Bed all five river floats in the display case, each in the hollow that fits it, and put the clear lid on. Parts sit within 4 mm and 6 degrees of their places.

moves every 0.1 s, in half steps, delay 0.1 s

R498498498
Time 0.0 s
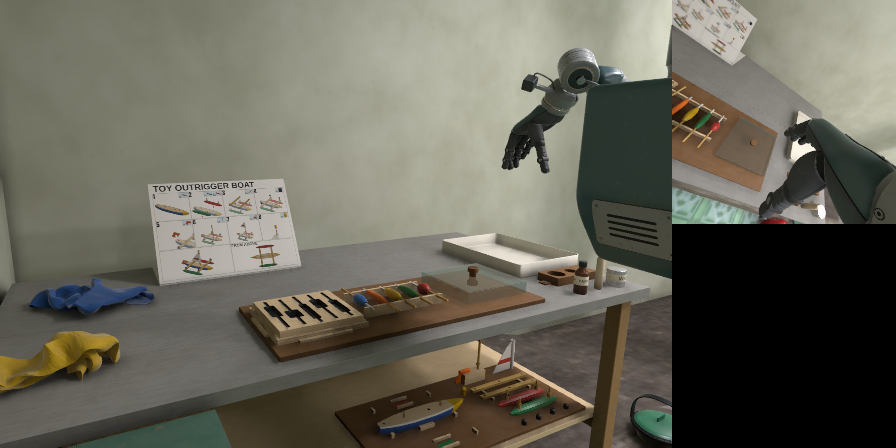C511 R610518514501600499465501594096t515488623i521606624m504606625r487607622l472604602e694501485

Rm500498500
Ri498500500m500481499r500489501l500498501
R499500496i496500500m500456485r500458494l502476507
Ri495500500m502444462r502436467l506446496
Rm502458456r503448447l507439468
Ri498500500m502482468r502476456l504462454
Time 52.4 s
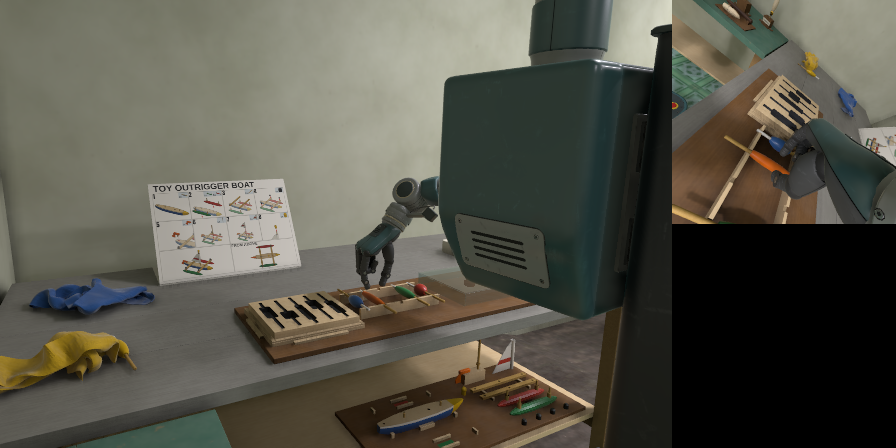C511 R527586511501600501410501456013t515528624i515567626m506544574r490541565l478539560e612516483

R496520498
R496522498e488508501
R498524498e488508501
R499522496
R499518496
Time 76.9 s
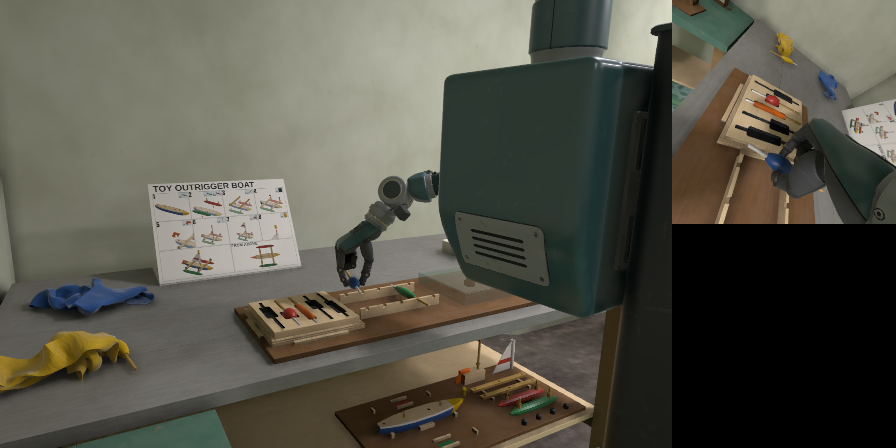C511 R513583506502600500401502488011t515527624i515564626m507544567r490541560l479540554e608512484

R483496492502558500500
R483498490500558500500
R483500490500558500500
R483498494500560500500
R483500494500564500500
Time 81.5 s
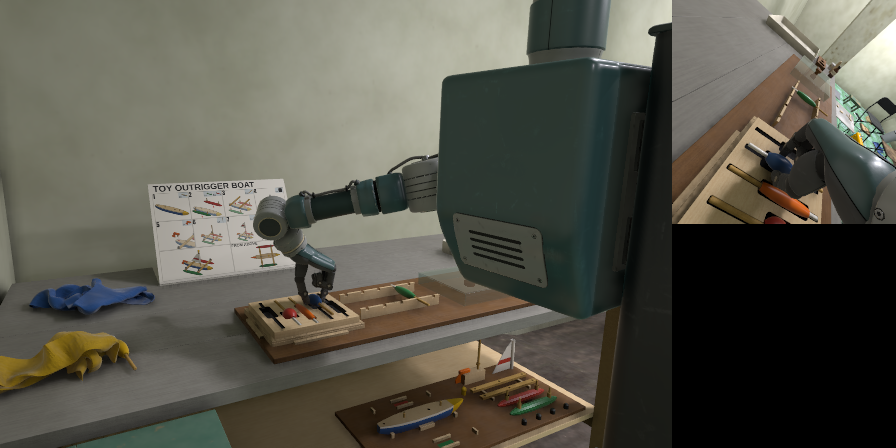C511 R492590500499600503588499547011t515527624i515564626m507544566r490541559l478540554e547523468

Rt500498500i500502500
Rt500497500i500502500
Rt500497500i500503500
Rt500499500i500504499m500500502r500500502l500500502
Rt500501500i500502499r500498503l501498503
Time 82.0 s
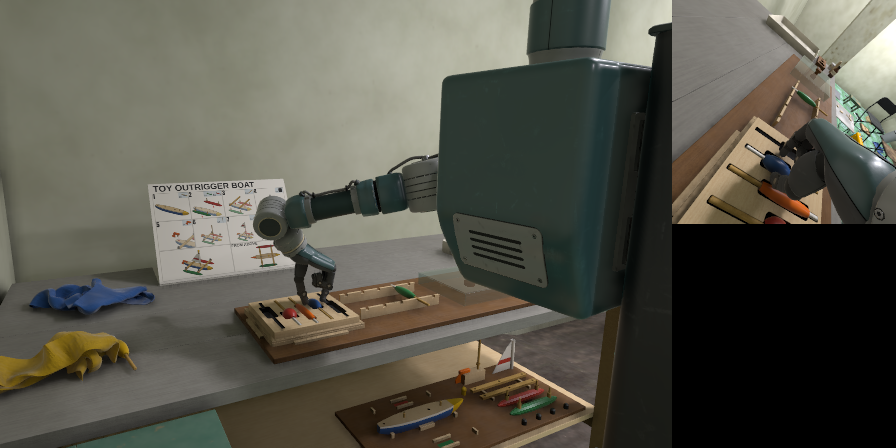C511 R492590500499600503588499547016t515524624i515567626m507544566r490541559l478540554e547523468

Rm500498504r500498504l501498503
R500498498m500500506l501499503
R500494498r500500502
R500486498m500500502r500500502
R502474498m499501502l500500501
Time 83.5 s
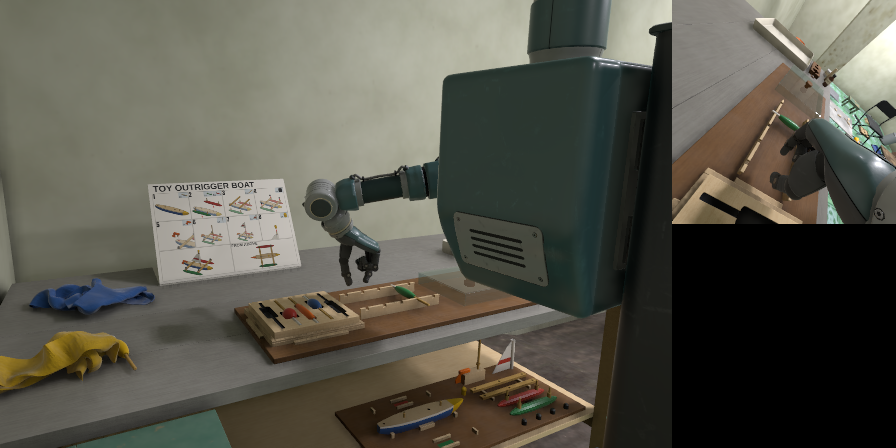C511 R519583511499600502589500546016t516525624i515569625m506543574r490540566l479539559e575518482

R592502538e579492512
R583506532e570496507
R571508527e556498503
R548510518500502500500
R529510508
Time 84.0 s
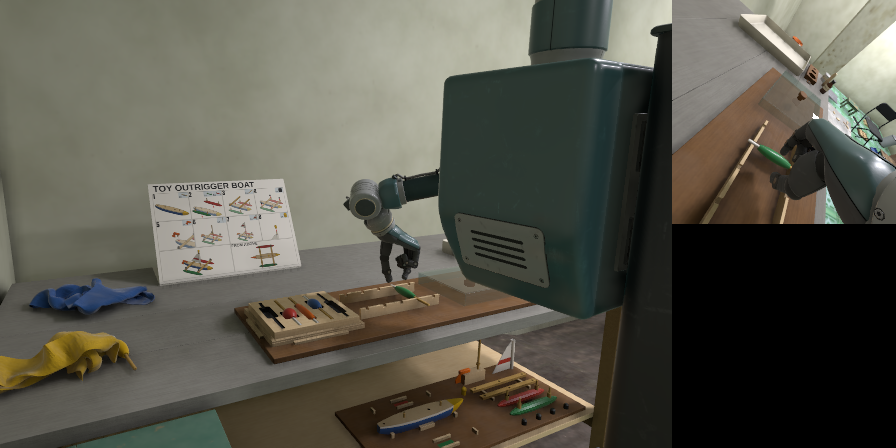C511 R543584521500600501589500545016t516525624i515569625m506543574r490540566l479539559e596516485

R512506501
R502500498500500498500
R500498498
hold
hold
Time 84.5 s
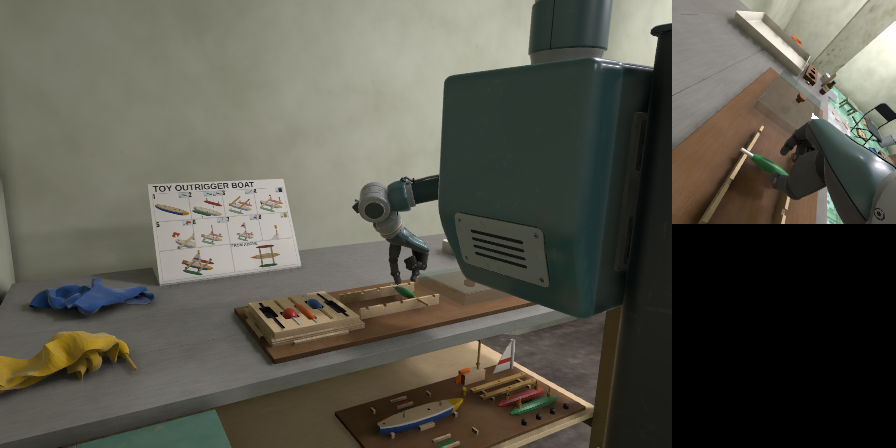C511 R547586522500600501589499545016t516525624i515569625m506543574r490540566l479539559e598516485

R498504498
R498510498
R499518496
R499522496
R499524496
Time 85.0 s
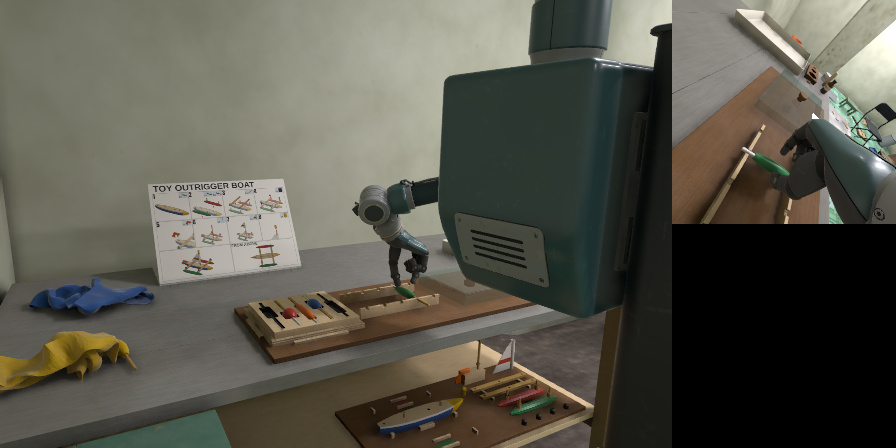C511 R547588522500600501590499545016t516525624i515569625m506543574r490540566l479539559e598518484

R498522498
R498516498
R500510496
R500506496
R500502498498500500500
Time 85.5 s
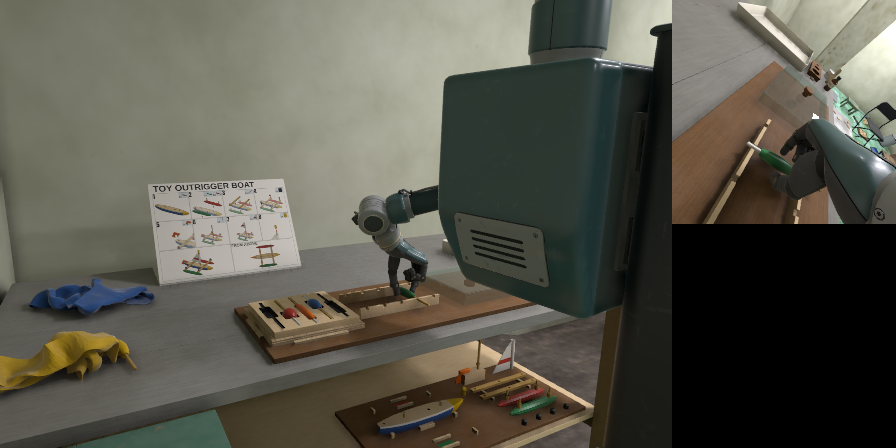C511 R546593522500600501589499545016t516525624i515569625m506543574r490540566l479539559e597520484

hold
hold
hold
Rt500505500i500495500
hold
Rt500505500i500495500
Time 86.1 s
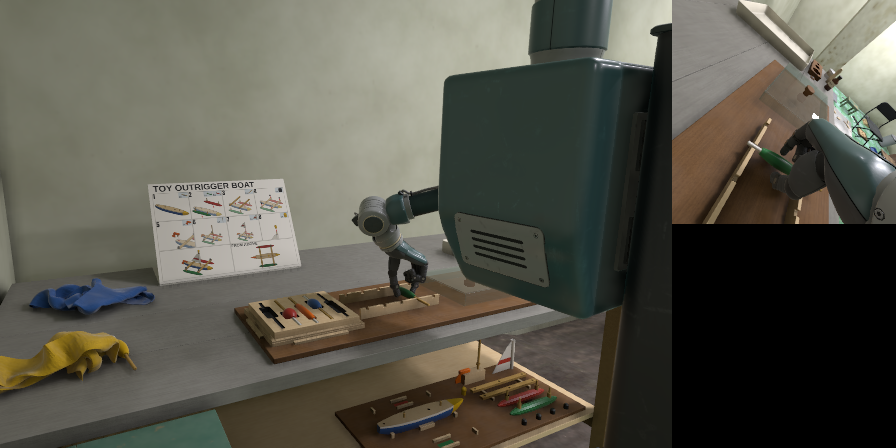C511 R547594522501600500589500545015t516526624i515568625m506543574r490540566l479539559e597521484

Rt499504500i500495500
Rt499504500i500495500
Rt499502500
Rt500504499i500496499m500500499
Rt501506498i501494498m500500497r500500497l501501498
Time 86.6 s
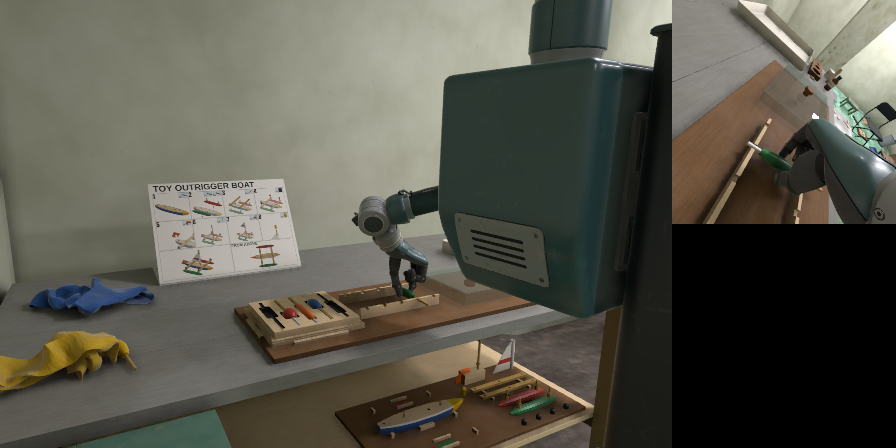C511 R547594522501600500589499545007t515531625i515562626m506543574r490540566l479539559e597520484

R500498496t501508498i501492498
R500492496m500500497r500500497l501500497
R498478498m500500497r500500497l500500498
R498460498502498500500m500500497l500500498
R495452495502490500500e509472505
R491454491500480500500m500500497r500501498l500501498
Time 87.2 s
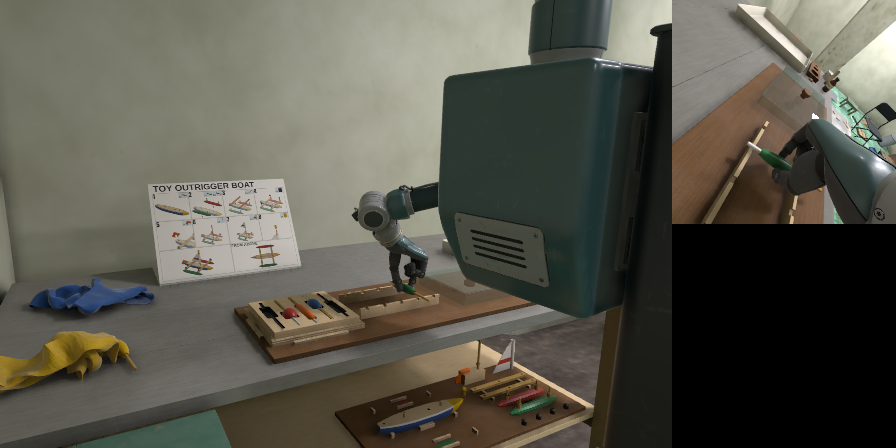C511 R546590522500600500589499545006t515531625i515561626m506544570r490540561l479540556e598519484

R482466486500464500500
R472482482500444500500
R463494477502426500500
R459498473502414500500e530480500
R455498470502408500500
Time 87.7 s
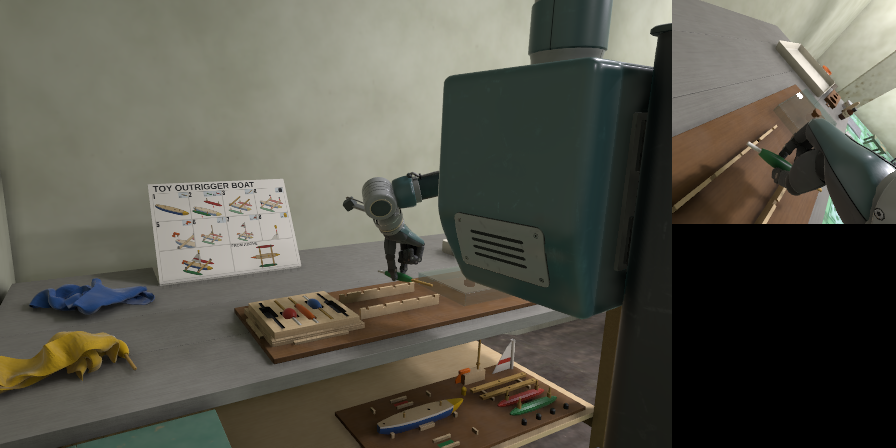C511 R541583519500600501564499577006t515531625i515561626m506544567r490541560l478541554e603513485

R455496470502406500500
R457498471502406500500e539486495
R455498472502408500500
R455498472502408500500
R455500470502406500500e525486495
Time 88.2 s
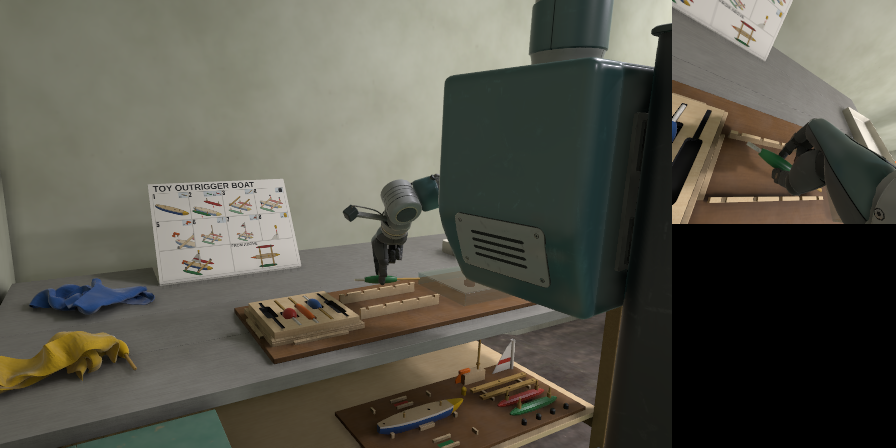C511 R529583511500600501483499599006t515531625i515561626m506544567r490541560l478541554e612508484

R455498470502406500500
R455498472500406498500
R459500475500414498500
R465498477500430500500
R470498480500440500500
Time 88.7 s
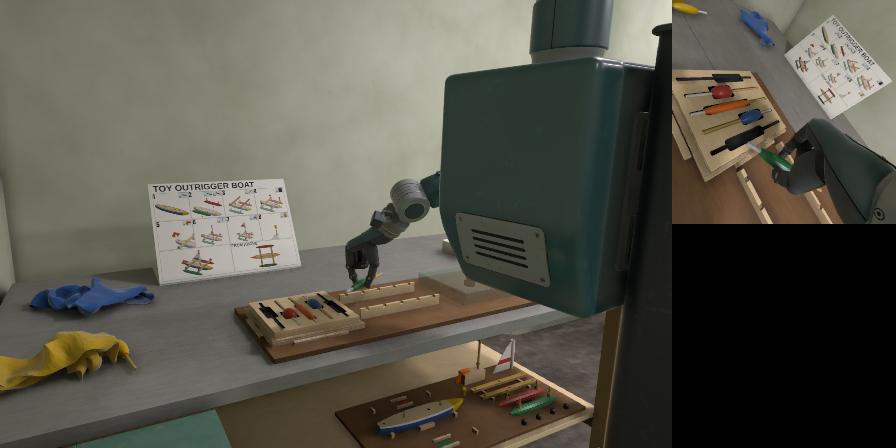C511 R517583504500600502415499552006t515531625i515561626m506544567r490541559l478541554e614504484

R472498482500444500500
R472500484502446500500
R472502484502446500500
R474504481500444498500e478560501
R472508478500440498500e472576499
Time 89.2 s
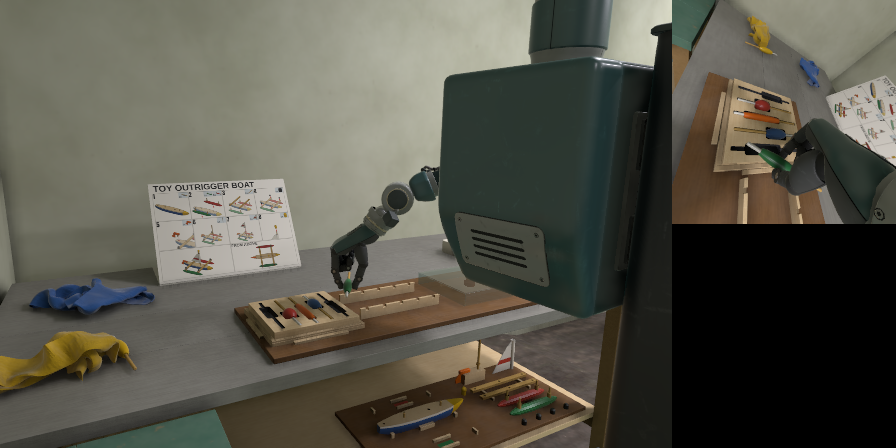C511 R510583500500600502400499503006t515531625i515561626m506544567r490541559l478541554e607503485

R472516478500438500500e460564497
R476516481502450500500
R485512488502468500500
R495506493502484500500
R500504496
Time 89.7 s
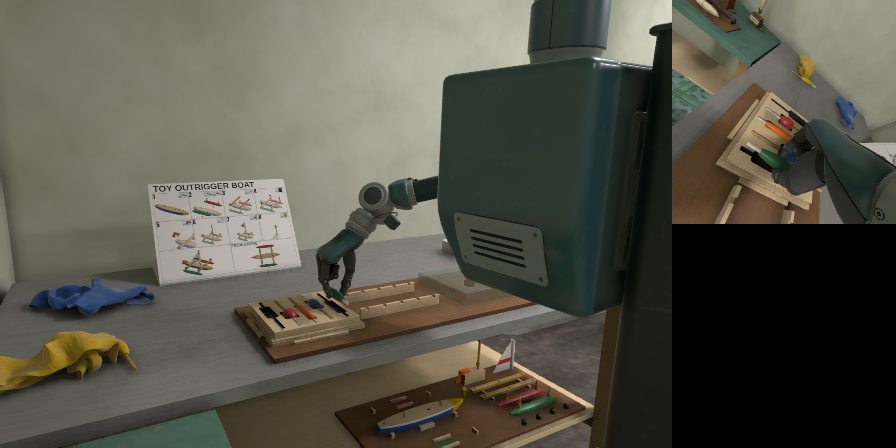C511 R503586496499600502409500458006t515531625i515561626m506544567r490541559l478541554e599516485

hold
R498500498
hold
hold
hold
R500502498498500498500
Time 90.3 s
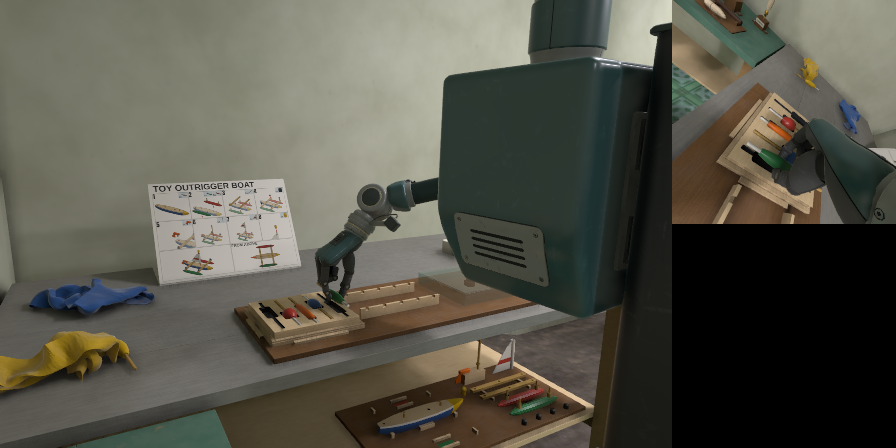C511 R503587496499600502410500456006t515531625i515561626m506544567r490541559l478541554e598516485

R498506498
R496510498496500498500
R498512498496500500500
R500512498498500500500
R500510496
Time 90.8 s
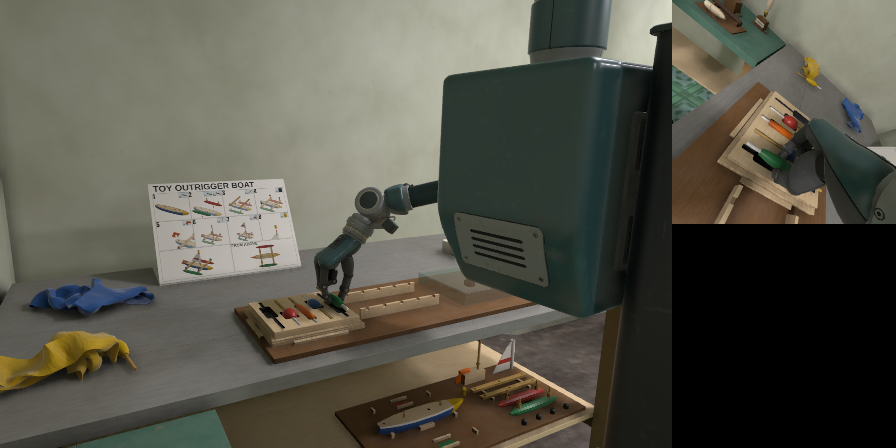C511 R503590496500600500410500456006t515531625i515561626m506544567r490541559l478541554e596518484

hold
hold
R500500498
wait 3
Rt501504499i501496499
Rt501500500i500499500
Rt500499500i500501500
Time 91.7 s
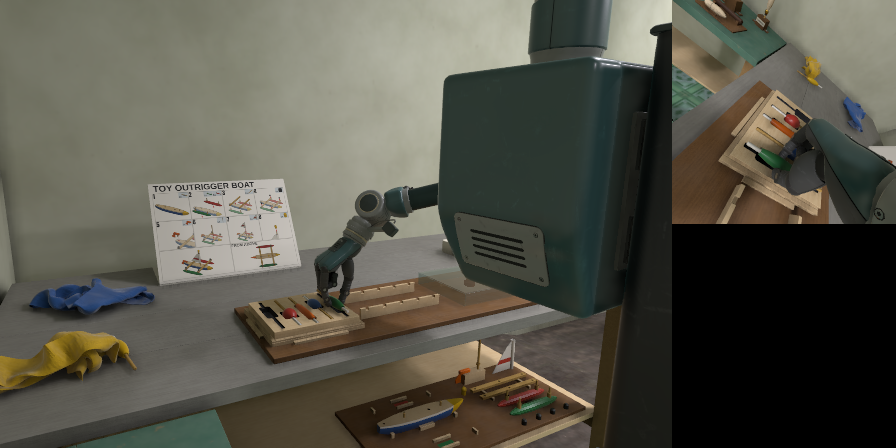C511 R503591496501600500410500456007t515531625i516562626m506544567r490541559l478541554e596519484

Rt500498500i500502500
Rt500498500i500502500
Rt499497500i499503500
Rt499494500i499507500m500500502r500500502l500500502
Rt500496499i500506499l500500503
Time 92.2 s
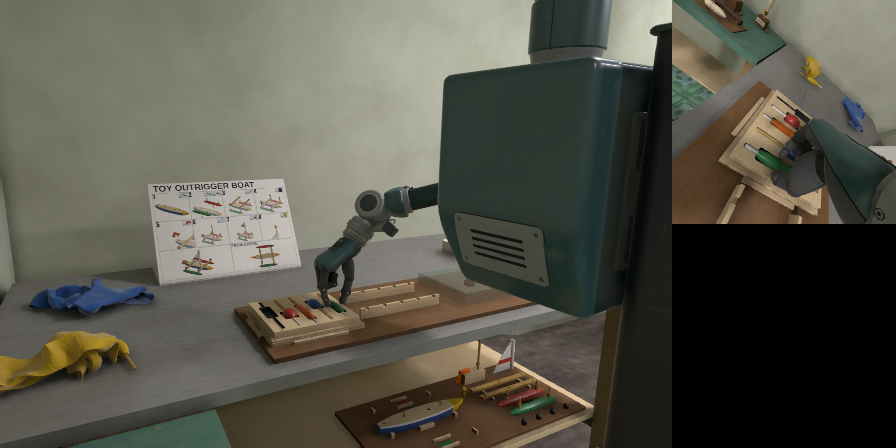C511 R503591496501600500410500456012t515528625i515565626m506544567r490541560l478541554e596519484

Ri500504499m500500502
Rm500500502r500500502
Rm500500502r500500502l500500502
Rm500500502
R498496498i500499500m500500502r500500502
R498492498m500500502r500500502l500499501
R500478498500502500500m500500502
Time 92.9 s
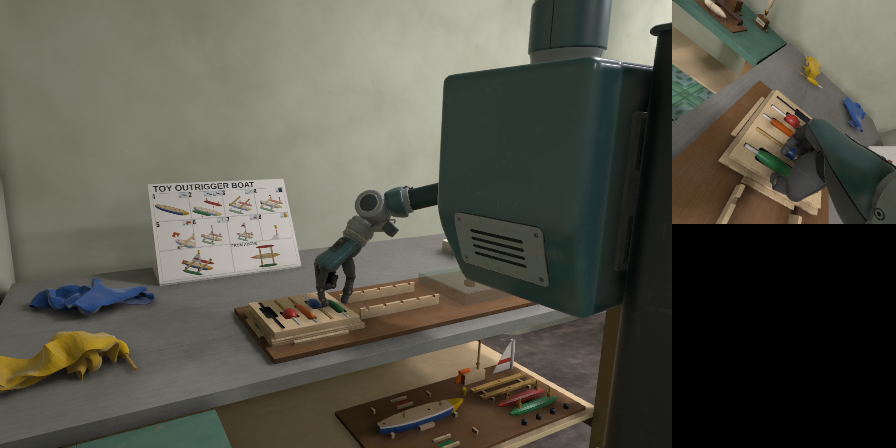C511 R503591496501600500410500456017t515524624i515570625m506544571r490541564l478540558e596519484

R500460500t500500501m500500502r500499502l501499501
R499440506500508500500m500500502
R498426516500520498500e513454506
R496424530500534498500e513446506
R495432544500546500500
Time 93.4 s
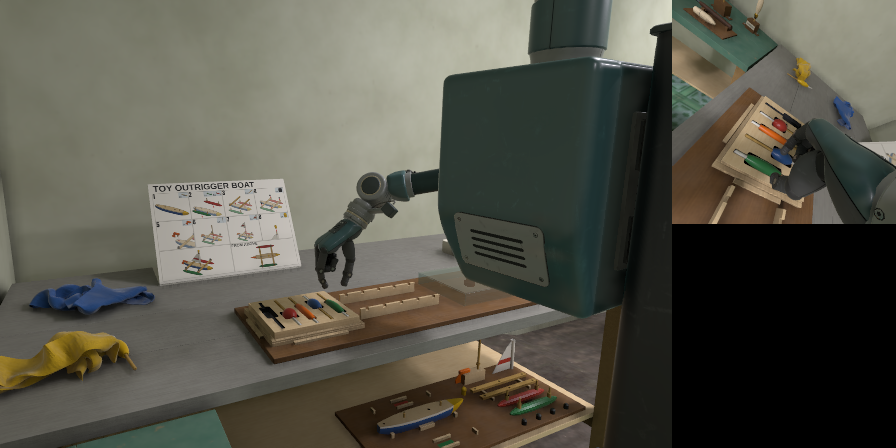C511 R503579498501600499407501463017t515524625i515569625m506543574r490540566l479539559e598512485

R496452546500550500500
R496472546502548500500
R496488536502540500500
R495494524502528500500
R497498512500514498500
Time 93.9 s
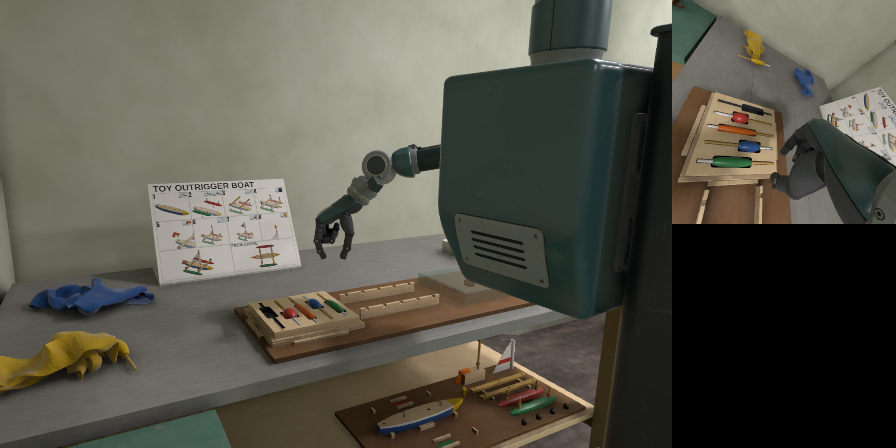C511 R502568510501600500400501503017t515524625i515569625m506543574r490540566l479539559e601502486

R500500502500506498500
R500500498
hold
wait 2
B500500502
B501499510
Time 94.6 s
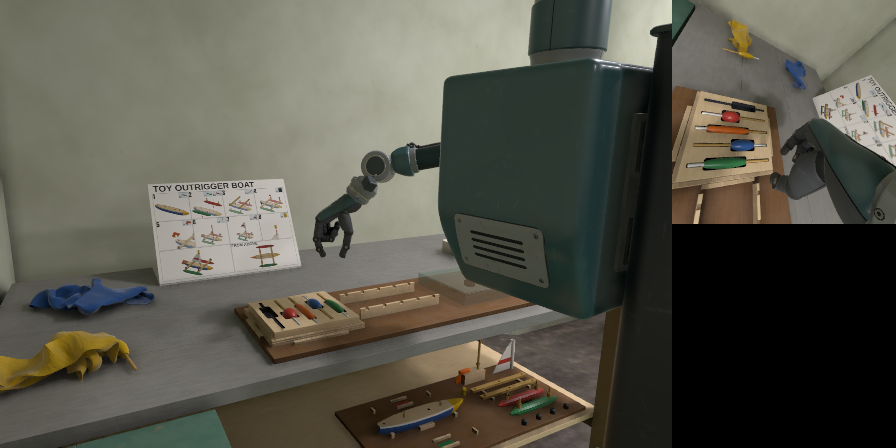C511 R502568512501600500401502510017t515524625i515569625m506543574r490540566l479539559e600502486

B502498521
B503497534
B504496544
B505496553
B505495561
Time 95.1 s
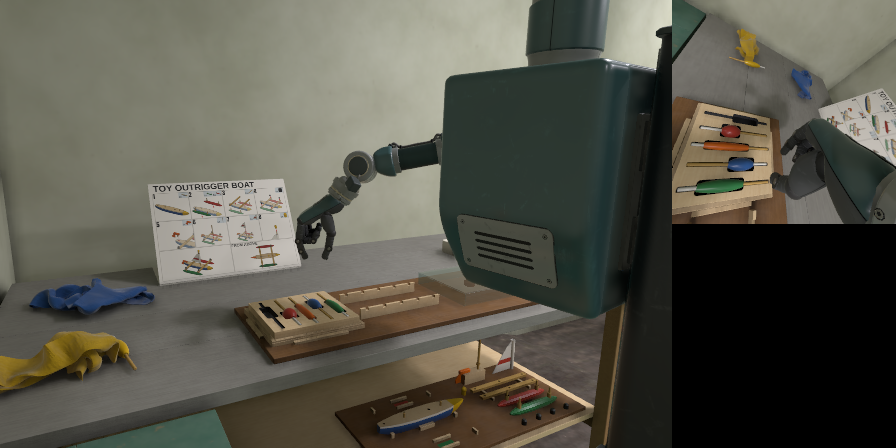C511 R489568507501600500400501501017t515524625i515569625m506543574r490540566l479539559e589502490

B506495568
B507494573
B507494577
B507494579
B507494580
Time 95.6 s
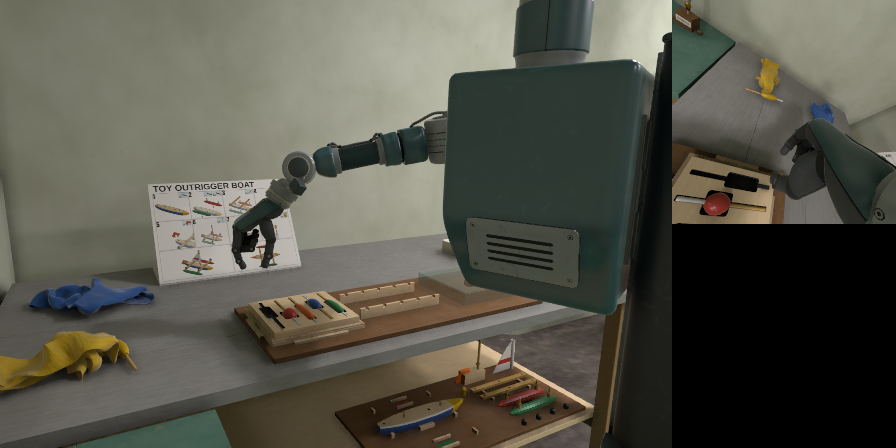C511 R456568487502600500403502476017t515524625i515569625m506543574r490540566l479539559e558502495

B507494579
B507494576
B507494571
B506495565
B505496558
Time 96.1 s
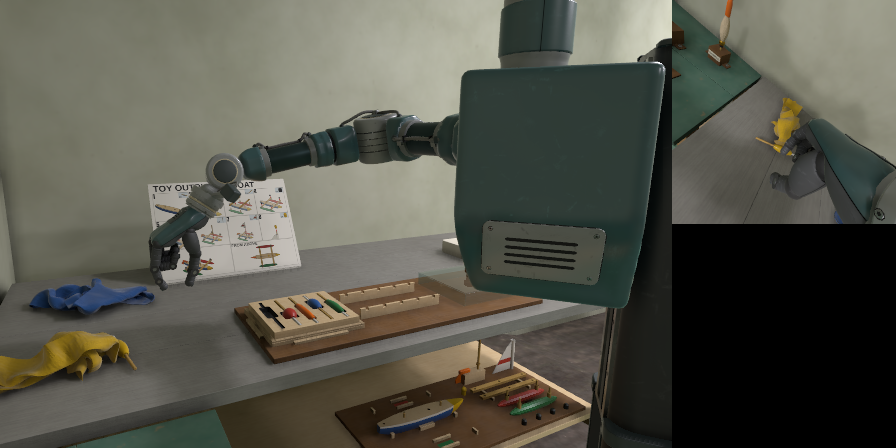C511 R427568455502600501414502449017t515524625i515569625m506543574r490540566l479539559e522501492

B504496549
B503497539
B502498528
B502498517
hold
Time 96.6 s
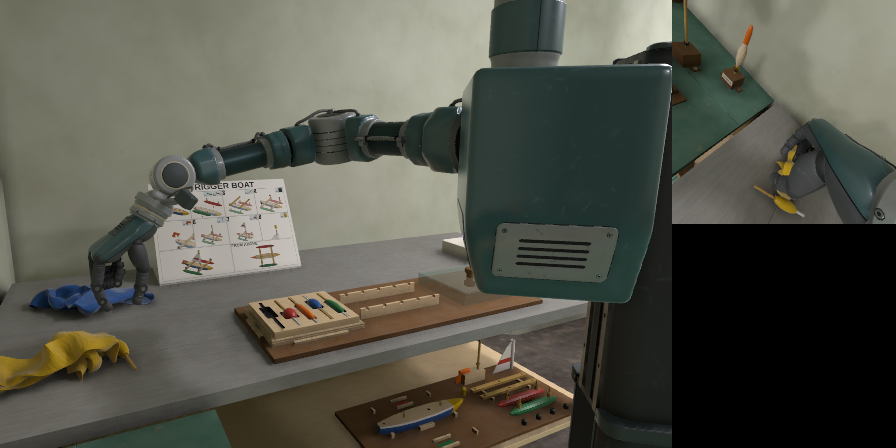C511 R414568432501600501424502435017t515524625i515569625m506543574r490540566l479539559e502501485

hold
hold
hold
hold
hold
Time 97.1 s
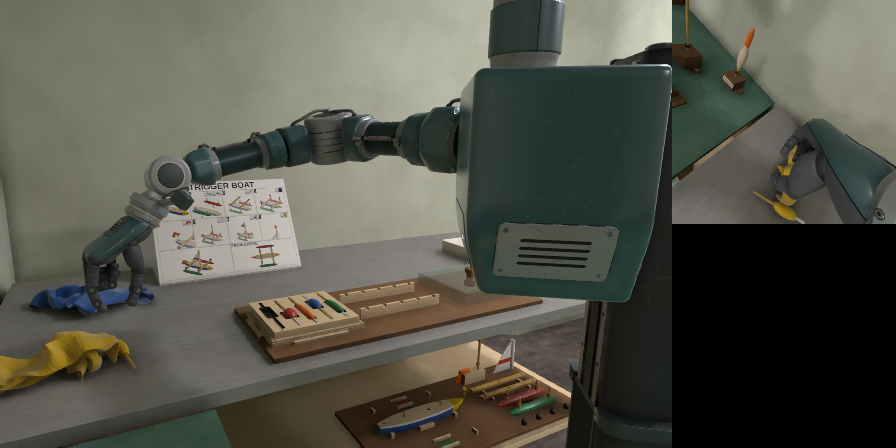C511 R414568431501600501424502434017t515524625i515569625m506543574r490540566l479539559e500501485

hold
R500498502
R495498511
R484500532500502500500
R474500551500504500500
R463502568
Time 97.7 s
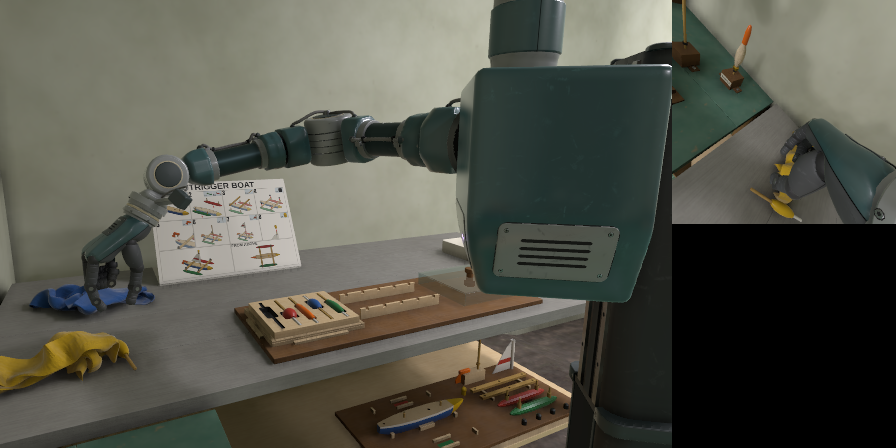C511 R412568434501600501424502435017t515524625i515569625m506543574r490540566l479539559e500503485

R460510578500504500500
R458522581500504502500
R460536576500504502500
R471552557
R481558536500502500500e474536465
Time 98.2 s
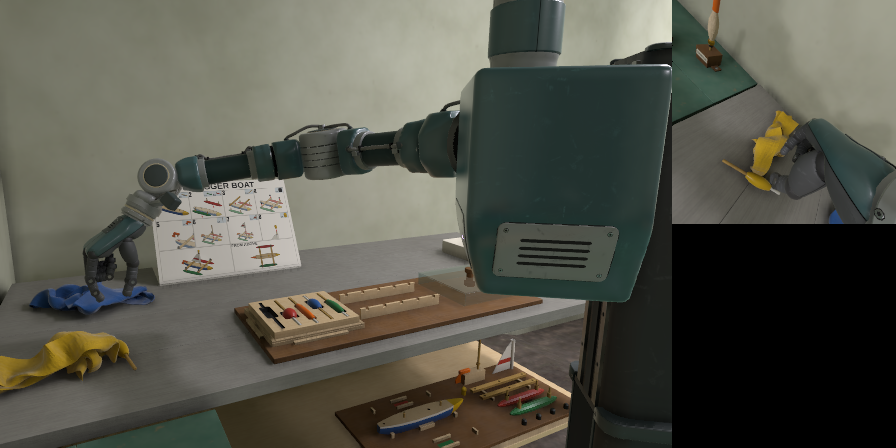C511 R401572455501600500422501437017t515524625i515569625m506543574r490540566l479539559e497510481

R492552517
R498542504
R502526498
R502512498
R502502496
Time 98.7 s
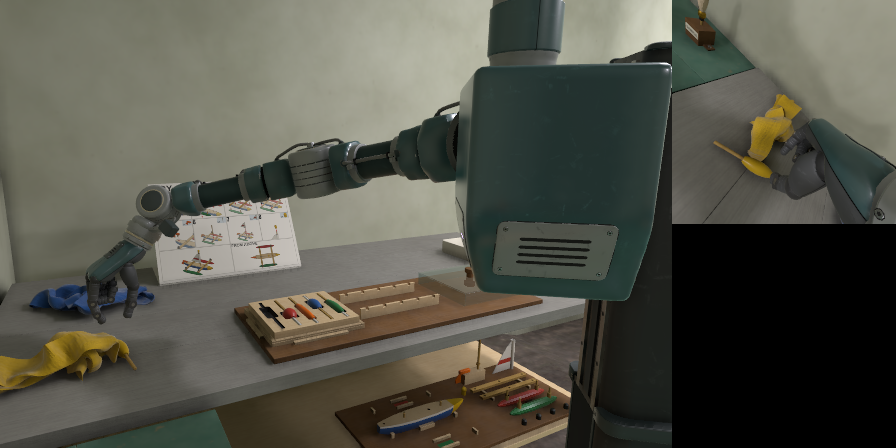C511 R398585460501600500422501438017t515524625i515569625m506543574r490540566l479539559e494518475

hold
hold
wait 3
R504502499
R504508499
R504510499502502500500
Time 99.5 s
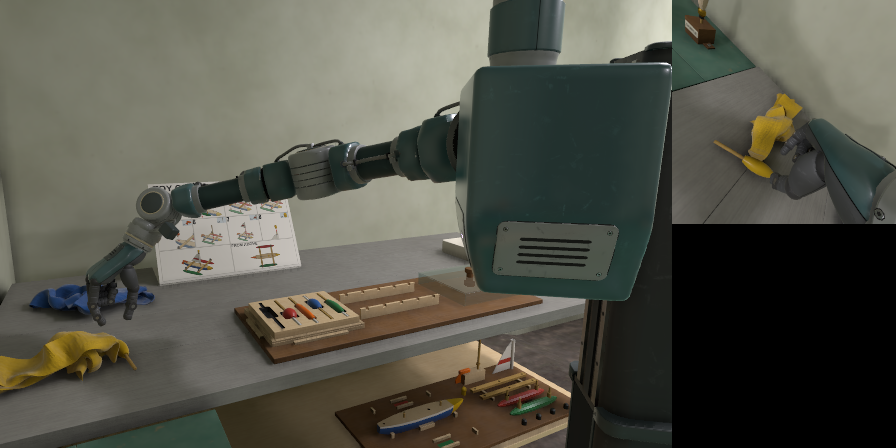C511 R398586460501600500422501438017t515524625i515569625m506543574r490540566l479539559e494518475

R502510498
R504510499
R504510499
R504508499
R504508499
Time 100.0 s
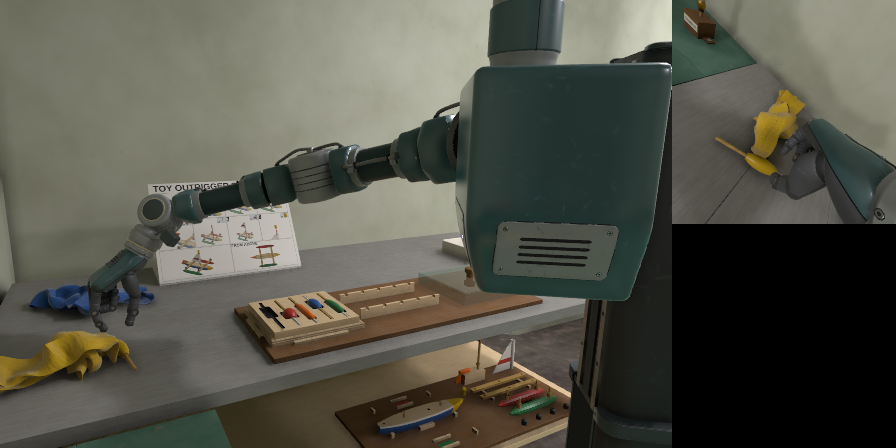C511 R398589461501600501421501439017t515524625i515569625m506543574r490540566l479539559e494520475

R504510499
R502510498
R502510496
R502510496
R504510497
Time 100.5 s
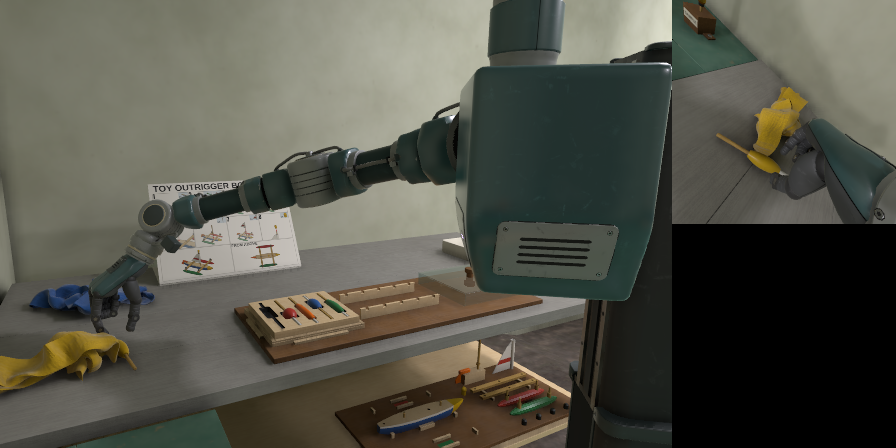C511 R398592461501600501421501439017t515524625i515569625m506543574r490540566l479539559e494522474

R504510497
R502510496
R502510496
R502510496
R504508499
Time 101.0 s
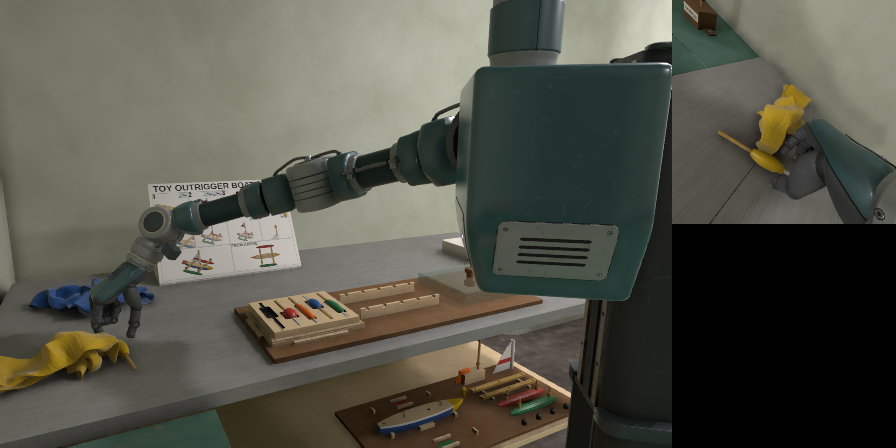C511 R398596461501600501421501439017t515524625i515569625m506543574r490540566l479539559e493524472

R504508499
R502508498
R502510496
R502510496
R502508496
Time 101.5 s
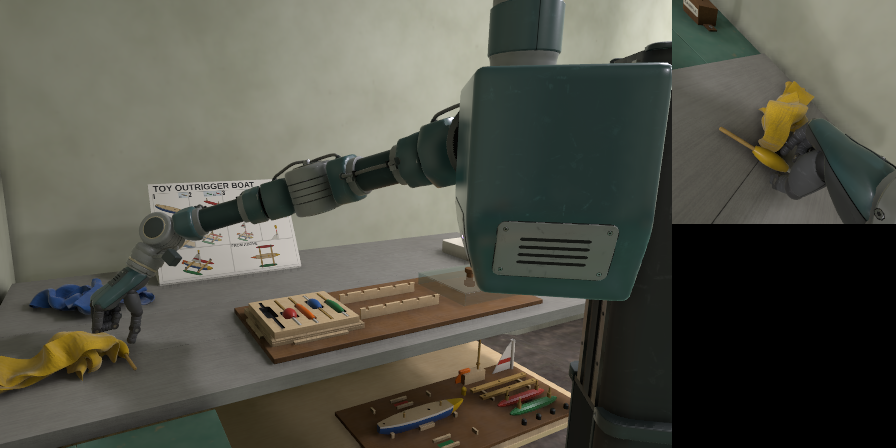C511 R398598461501600501421501439017t515524625i515569625m506543574r490540566l479539559e493525471

hold
R504500499
R504498499
hold
hold
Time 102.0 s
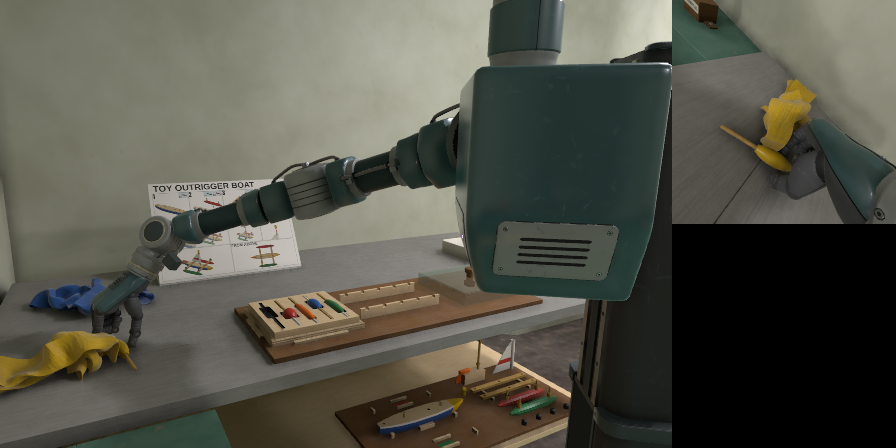C511 R398600461501600501421501439017t515524625i515569625m506543574r490540566l479539559e493526470

hold
hold
R504496497
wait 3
Rt500504500i500498500
Rt500506500i500496500
Rt500506500i500496500
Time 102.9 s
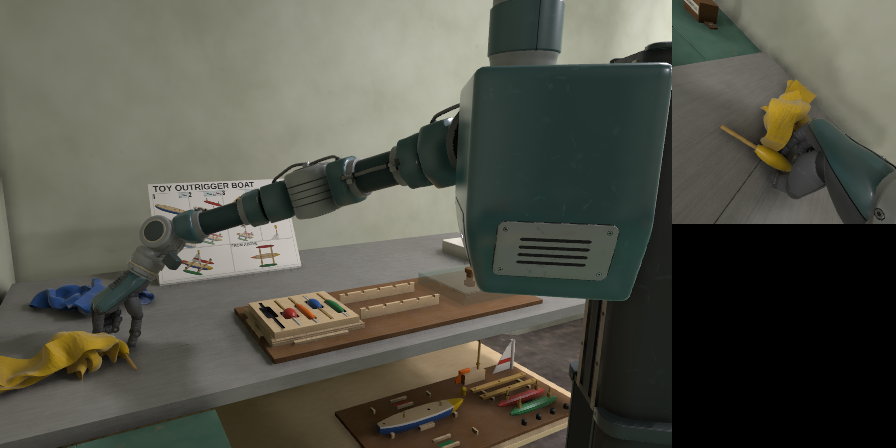C511 R398600461501600501421501439015t515526625i515569625m506543574r490540566l479539559e493526470

Rt500505500i500495500
Rt500505500i500495500
Rt499505500i500495500
Rt500503499i500497499
Rt501506498i501495498m500500498r500500497l500500498
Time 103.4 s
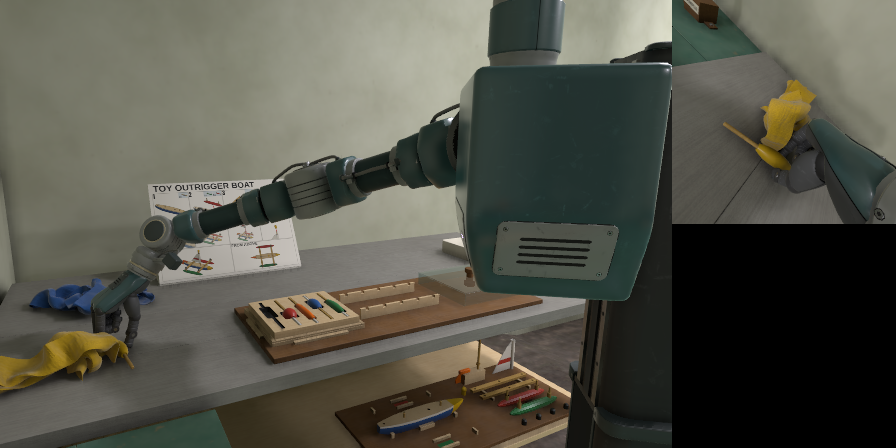C511 R398600461501600501421501439007t515532625i515564626m507543574r490540566l479539559e493526470

Rm500500497
R504492499t501508498i501493499r500500497l500500497
R506484499m500500497r500500497
R514466504m500500497r500500497l501501498
R523448509500502500500e523464545
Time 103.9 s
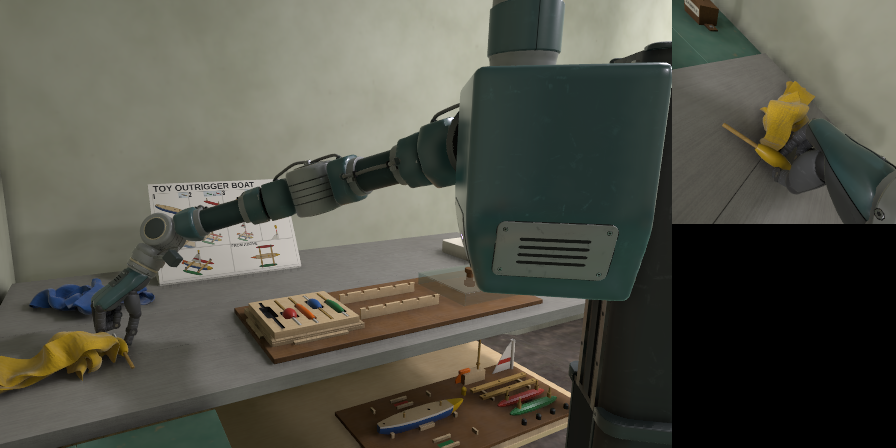C511 R399598461501600501421501439006t515533625i515564626m507544570r490540562l479539556e493525472

R542430519500504500500i501492498m500500497r500501498l500501498e540448565
R561424526498506500500
R578434534498506500500
R588454537498506498500t500507498r499501499l500500499
R592474540498508498500
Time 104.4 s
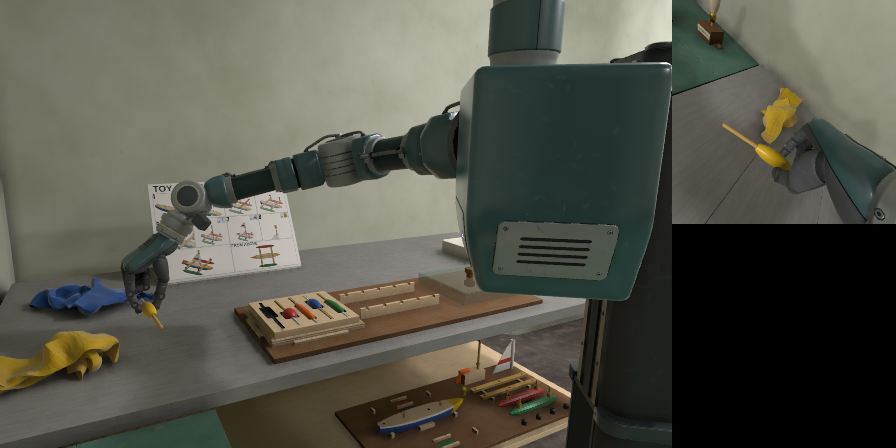C511 R414581468501600500418500442006t515533625i515564626m507544567r490541560l478541554e508513490

R592488540498508498500e584480551
R592496542498508498500
R592498542498508498500
R592498542498508498500
R592500540498506498500
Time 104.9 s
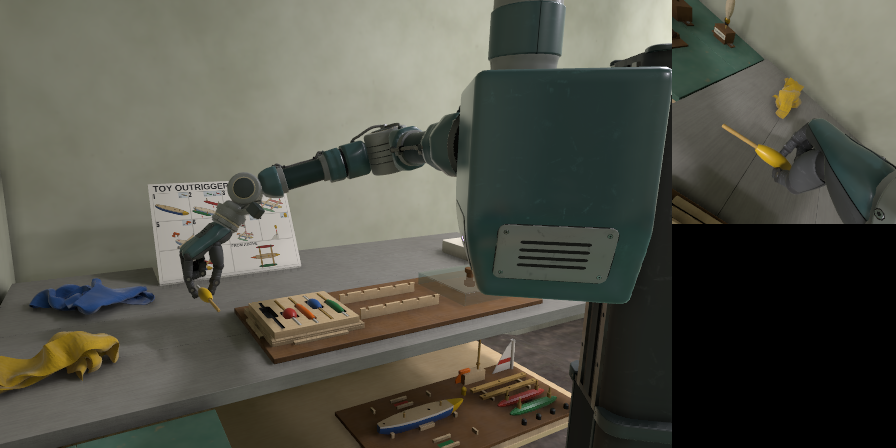C511 R438579479502600498414501449006t515533625i515564626m507544567r490541559l478541553e532508503

R590504539500506498500
R588508539500508498500
R578512536498508500500
R567516528
R546516518500502498500
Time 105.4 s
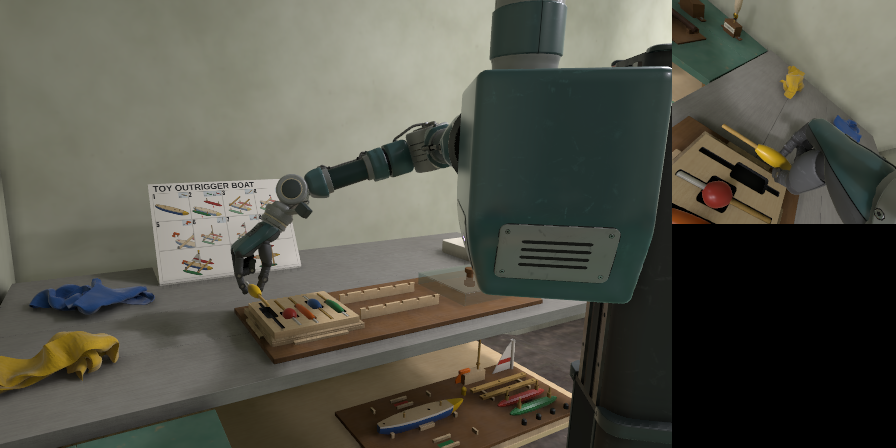C511 R461582490502600497411500455006t515533625i515564626m507544567r490541559l478541553e555507508

R527514509500502498500
R512508503
hold
R502500498
hold
hold
